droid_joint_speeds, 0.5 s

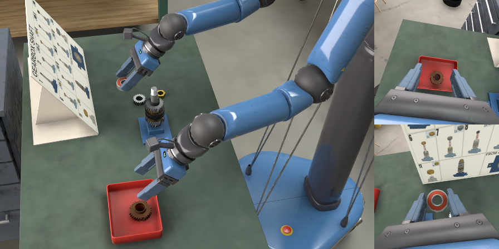R joints -22 18 77 -14 -55 -159, 661 -28 140, 67 6 -74, 9 -100 0, 49. L joints 21 17 81 18 -60 153, 663 371 157, 67 -4 -74, -6 -100 0, 68. Torso joints 845. Base. Camera 740 1128 1155, -16 -67 -72, -98 21 3

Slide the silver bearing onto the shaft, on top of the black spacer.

[-0.29, -0.06, 0.49, -0.14, -0.50, 0.17, 0.58, 0.00, 0.00, 0.00, 0.00, 0.00, 0.00, 0.28, 0.000, 0.000, 0.000, 0.000]
